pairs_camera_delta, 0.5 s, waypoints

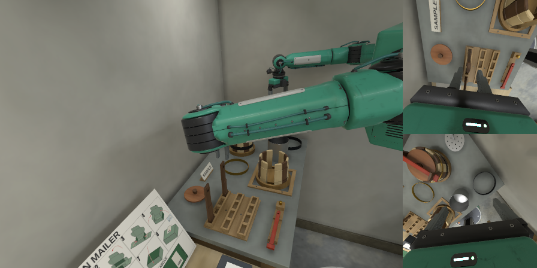R 452 -213 1293, 12 89 45, 86 -32 41, 110. L 94 98 977, 12 89 44, 87 12 -48, 34. Base. Camera 770, -11 -89 -44

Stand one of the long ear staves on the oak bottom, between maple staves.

R: position x=+0 y=+0 z=+1 | L: position x=+1 y=+35 z=+16 rotation rx=-0.6 ry=-2.4 rz=-0.7 | base forward=+0 left=+0 turn_left=+0.0
